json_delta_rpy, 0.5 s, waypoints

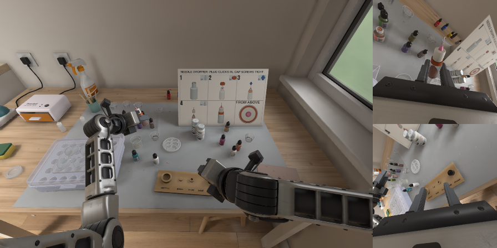R 374 15 131, 52 38 -76, -15 -84 -52, 44. L 562 315 122, 84 -17 -52, 15 -85 51, 25. Base. Head 14 43. Camera 121 20 560, 71 18 -68, 24 -97 0

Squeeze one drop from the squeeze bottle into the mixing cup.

{"right": {"position": {"x": -0.1, "y": 0.2, "z": -0.1}}, "left": {"position": {"x": 0.1, "y": -0.9, "z": -3.2}, "rotation": {"roll": -48.8, "pitch": 23.3, "yaw": 25.3}, "grip": 0.21}, "base": {"forward": 0.5, "left": 0.0, "turn_left": 0.0}}
